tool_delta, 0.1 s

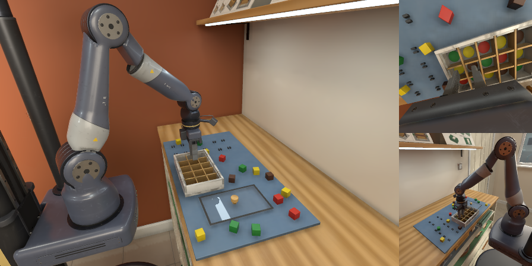R -46 442 756, 1 100 0, 27 0 -96, 31. Base. Camera 509, -2 42 91, 100 5 0

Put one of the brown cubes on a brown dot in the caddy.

R519527488500500512500 B500500500
